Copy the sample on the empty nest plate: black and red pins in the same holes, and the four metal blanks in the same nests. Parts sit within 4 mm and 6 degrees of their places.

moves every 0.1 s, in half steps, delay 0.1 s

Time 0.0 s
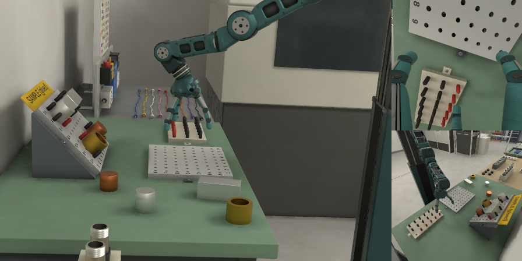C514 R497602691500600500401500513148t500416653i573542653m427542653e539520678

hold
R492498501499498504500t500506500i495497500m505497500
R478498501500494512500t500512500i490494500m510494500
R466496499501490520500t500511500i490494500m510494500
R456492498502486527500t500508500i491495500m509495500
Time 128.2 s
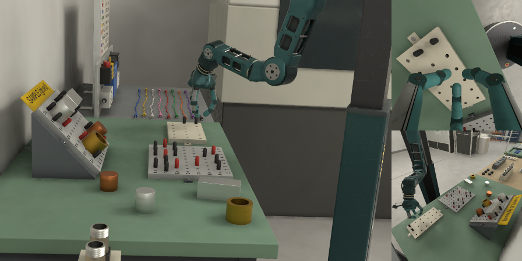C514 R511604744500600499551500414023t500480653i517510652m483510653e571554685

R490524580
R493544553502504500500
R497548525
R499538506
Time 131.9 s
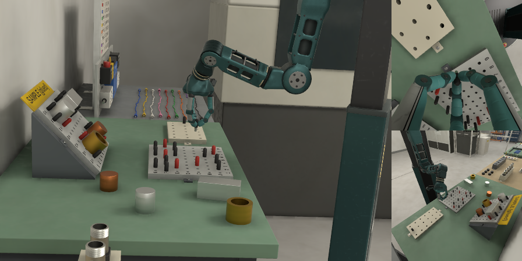C514 R507599681499600501548501412005t500489651i510506651m491505651e580557669

R499520411m524485481
R497536432
R497542464
R498536488
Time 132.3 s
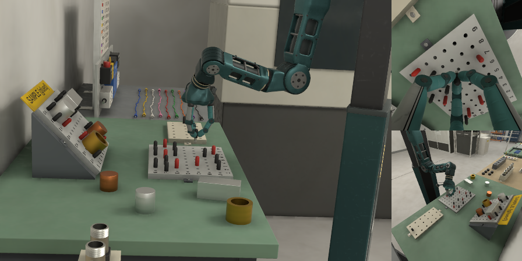C514 R507604661500600501548501412005t500489651i510506651m491505651e577557666

R500520500t500518490i479487485m521487484
Rt500514492i484490489m517489488
Ri484490489m517489488
R500500500i484490489m517489488
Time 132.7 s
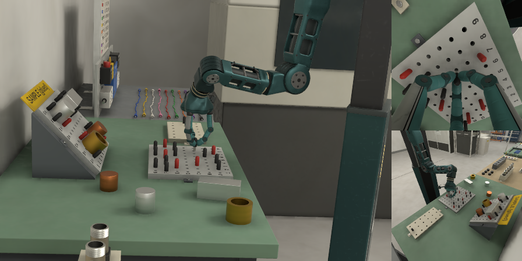C514 R507609660500600500548500413006t500489652i510506651m491505651e577557666

R500502500i484490489m517489488
R500506500
R500508500
R500510500i484489489m517489488
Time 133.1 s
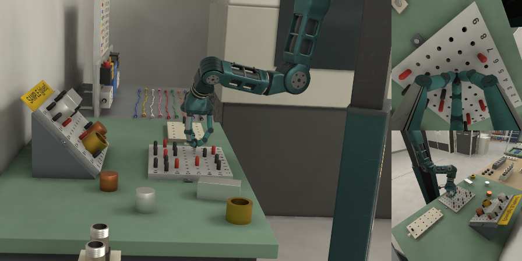C514 R507610660500600500548500413006t500489652i510506651m491505651e577557666

R500510500
R500510500
R500510500i484489489m517489488
R500510500i484489489m517489488
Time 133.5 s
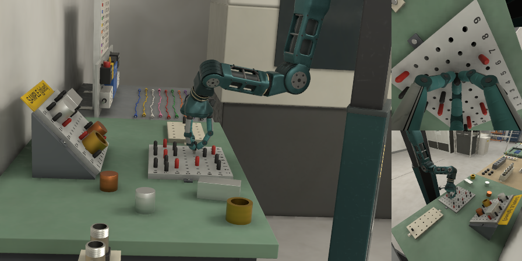C514 R507612660500600500548500413006t500489652i510506651m491505651e578557666

R500510500i484489489m517489488
R500510500i484489489m517489488
R500510500i484489489m517489488
Ri484489489m517489488
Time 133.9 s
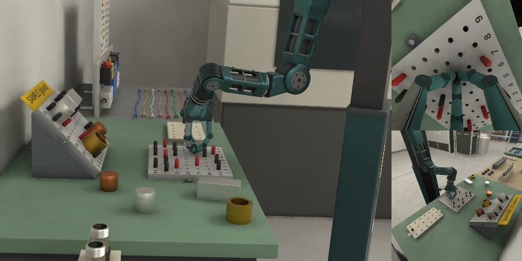C514 R507614660500600500548500413006t500489652i510506651m491505651e578557666

Ri484489489m517489488
Ri484489489m517489488
Ri484489489m517488488
Rt500511494i488491492m513491491
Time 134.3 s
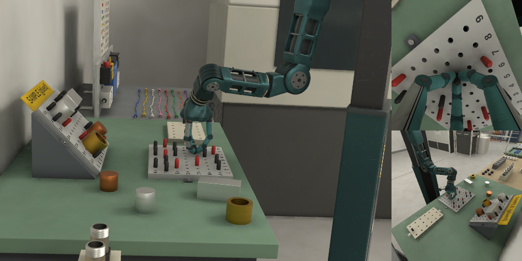C514 R507615660500600500548500413006t500489652i510506651m491505651e578557666

Rt500504499i496497498m505497498
R500500500t500499500i501500500m499500500
R500498500t500499500
R500498500t500499499i501501499m499501499
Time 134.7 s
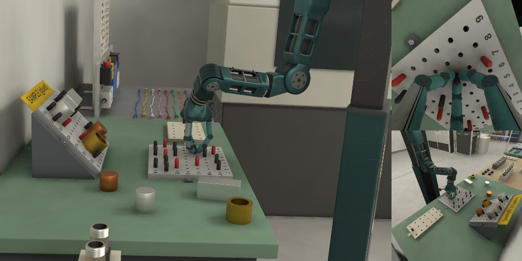C514 R507614660500600500548500413009t500487652i512507652m489506652e577557666

R500494500t500498499i502501499m498501499
R500484500t500495500i505503500m495503500
R501462504t500494501i505503501m494503501
R498446514
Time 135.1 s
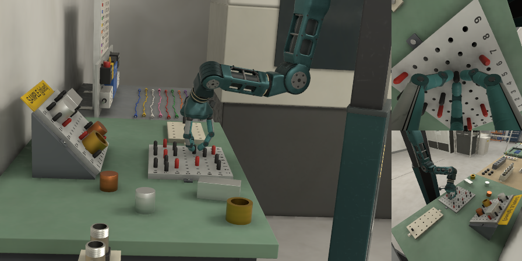C514 R507612660500600500548500413017t500483652i515509651m486508651e578557666

R494454549
R491474584
R491490602
R491498606
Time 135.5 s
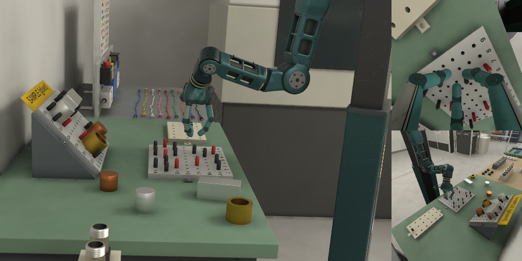C514 R505603673500600500548499413023t500480653i517510652m483510652e578557668

R491500606
R490500606502502502500
R490500606
R489500604
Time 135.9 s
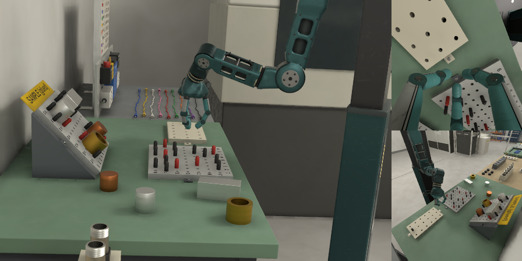C514 R503603696500600499548499412023t500480653i517510652m483510652e577556671

R489500604
R490500606
R491500606
R491500604
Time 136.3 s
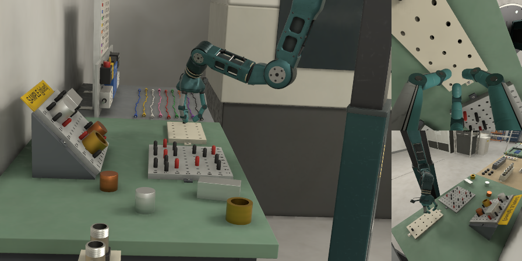C514 R501604720500600499548499412023t500480653i517510652m483510652e570555677

R489498604502502500500
R490498606
R489500604
R491506600
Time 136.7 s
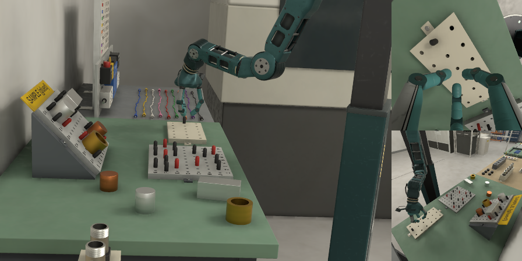C514 R499603743500600500547499412023t500480653i517510652m483510652e562551688

R492524580
R495544555
R497548527
R499538504
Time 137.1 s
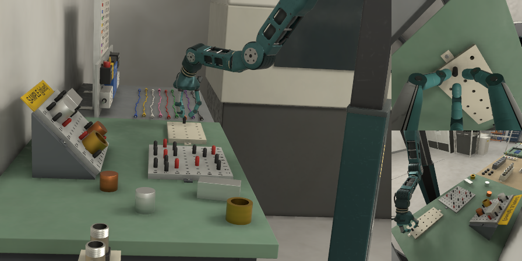C514 R498610759501600500547499412023t500480653i517510652m483510652e555544700

R499522496
hold
hold
hold
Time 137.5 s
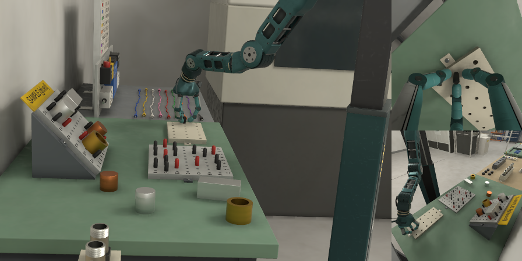C514 R497614759500600500547500412023t500480653i517510652m483510652e554544701

Rt500503500i499499500m502499500
Rt500505500i497498500m504498500
Rt500505500
Rt500505500i496498500m504498500
Rt500505500i496498500m504498500
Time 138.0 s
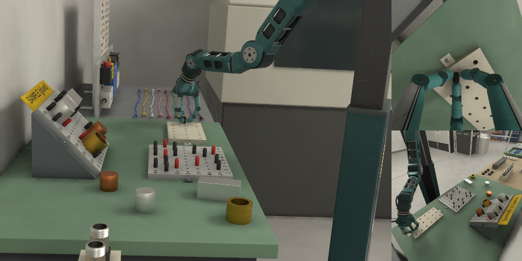C514 R497614759500600500547500412016t500484653i515509652m485508652e554544700

Rt500504500m504498500
Rt500501500i496498500m504498500
Rt500505497i495497497m505497497
Rt500513493i486492491m514492491
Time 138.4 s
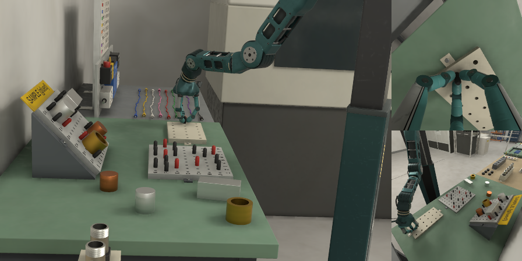C514 R497614759500600500547500412010t500488653i512507653m489507653e554544700

Rt500518490i480488486m521488485
R500498500m519489487
R500488500m520489486
R502474498
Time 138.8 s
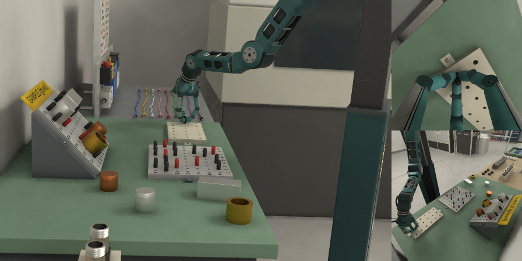C514 R497614759500600500547500412006t500490652i511506651m490506652e554544700

R501454496
R502438488
R506446455500496500500
R514464418498492500500
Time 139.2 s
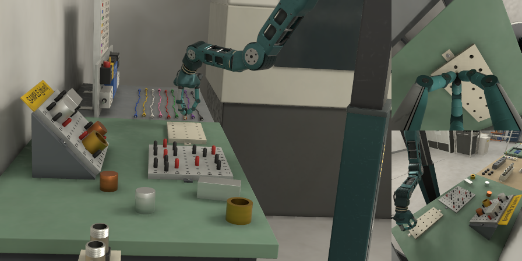C514 R498604758500600501547501412006t500490652i511506651m490506651e556545699

R519482397498490500500
R520496393500490500500
R520502391500490498500
R518502391498488498500
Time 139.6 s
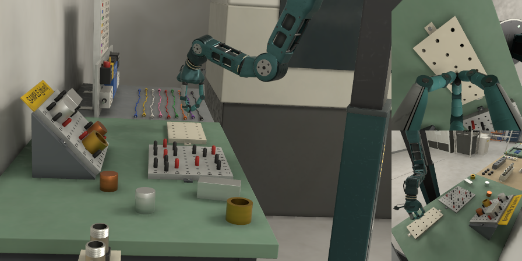C514 R501599738499600501553501415006t500490652i511506651m490506651e565552686

R518502393498488498500
R518502393498490500500
R520500391498490500500
R520500391498490498500
